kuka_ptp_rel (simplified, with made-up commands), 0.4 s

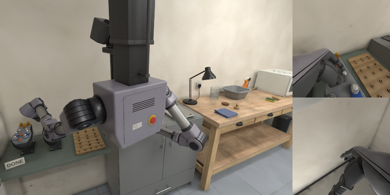R joints -47 18 140 42 64 -153, 237 -423 385, 2 -73 68, 82 40 41, 96, tips 15 -12 123, 26 105 124, 5 106 125, -16 106 122, -40 102 103. L joints 50 6 58 40 -87 -5, 674 191 187, -27 -46 -85, -93 33 12, 2, tips 15 -34 124, 21 -58 126, 5 -44 68, -12 -42 60, -27 -39 55. Torso joints 476. Base. Camera -567 438 813, 69 -64 -34, -67 -74 3

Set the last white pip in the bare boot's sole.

R: PTP_REL {A1 0.04, A2 -0.08, A3 -0.01, A4 -0.05, A5 -0.06, A6 0.04}
L: PTP_REL {A1 -0.07, A2 -0.01, A3 -0.69, A4 0.02, A5 0.60, A6 -0.48}
L: GRIP(0.0)
